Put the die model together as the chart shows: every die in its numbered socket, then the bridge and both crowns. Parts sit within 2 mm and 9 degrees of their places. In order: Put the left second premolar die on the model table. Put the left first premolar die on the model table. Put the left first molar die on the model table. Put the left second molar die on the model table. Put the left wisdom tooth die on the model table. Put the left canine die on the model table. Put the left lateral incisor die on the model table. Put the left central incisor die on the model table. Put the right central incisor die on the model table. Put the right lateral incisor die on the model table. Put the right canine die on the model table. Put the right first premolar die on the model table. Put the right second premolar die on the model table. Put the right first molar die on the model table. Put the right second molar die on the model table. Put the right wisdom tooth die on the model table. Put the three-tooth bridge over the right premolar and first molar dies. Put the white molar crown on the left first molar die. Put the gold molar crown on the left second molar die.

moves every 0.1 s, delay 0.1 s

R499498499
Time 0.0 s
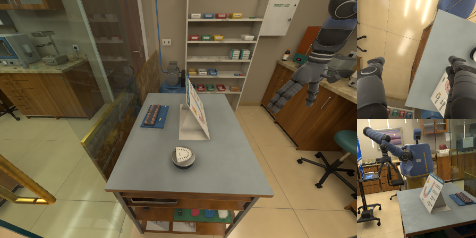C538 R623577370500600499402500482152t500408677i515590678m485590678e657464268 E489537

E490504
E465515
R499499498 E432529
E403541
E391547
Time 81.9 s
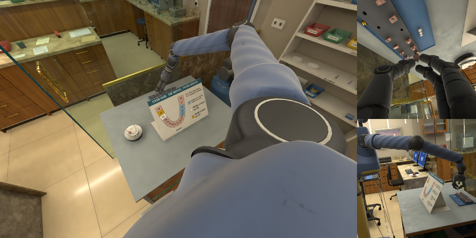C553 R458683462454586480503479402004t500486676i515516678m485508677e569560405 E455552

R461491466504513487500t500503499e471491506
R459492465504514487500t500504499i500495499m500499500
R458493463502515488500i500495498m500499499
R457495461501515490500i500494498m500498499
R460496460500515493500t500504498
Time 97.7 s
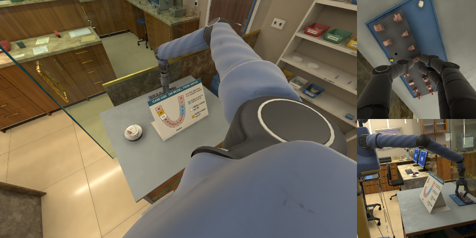C553 R475700474501600499507499400010t500483677i515516678m485515678e544559409 E455552

Rt500501500i500499500m500494500
Ri500500499m500494500
Rt500504498i500496498m500499499
Rt500507497i500493497m500498498
Rt500506498i500493498
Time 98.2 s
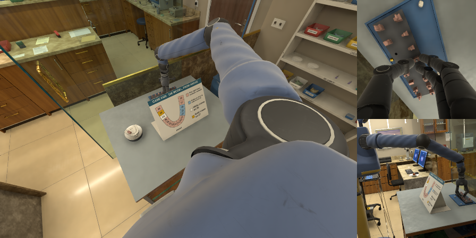C553 R475700474501600499507499400005t500484677i515515679m485508678e544559409 E455552

hold
hold
R500497499
R500496499
R500493498
R500489498
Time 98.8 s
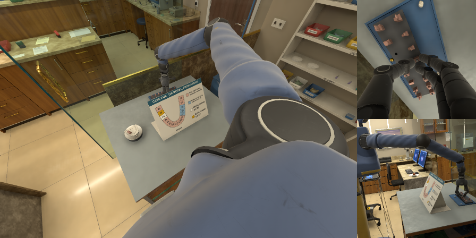C553 R475700474501600499507499400003t500485676i515515679m485507677e544559409 E455552

R500484498
R500481498
R498477496500501500500
R495473492499503500500
R489473486499505500500
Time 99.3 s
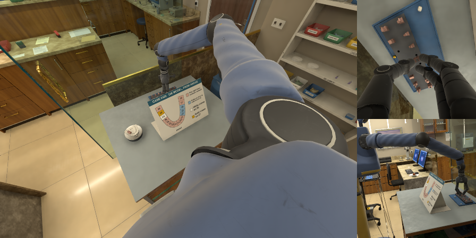C553 R475693474501600499507499400003t500485676i515515679m485507677e547555409 E455552

R483477481500508500500e495492502
R477482473500511500500e494495501
R472484467500513500500e492498502
R467488461499515500500e488503502
R464491458499517500500e484504502
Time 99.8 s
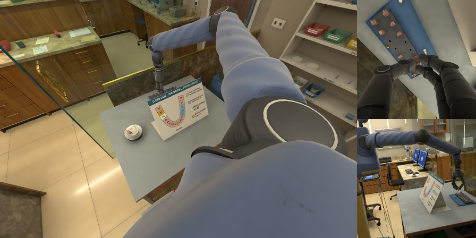C553 R463681461500600499488499401003t500485676i515515679m485507677e547550409 E455552

R463494455499518500500e482506502
R463495454500517500500e481505501
R464496452499517500500
R466495452499517500500
R468495451499518500500
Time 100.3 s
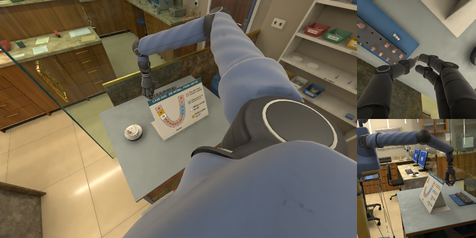C553 R446679440500600499460499408003t500485676i515515679m485507677e541551409 E455552

R469495450500518500500e481507499
R471496449500517500500e479505499
R473496448499517500500e478506499
R475496448499517500500
R478496450499517500500
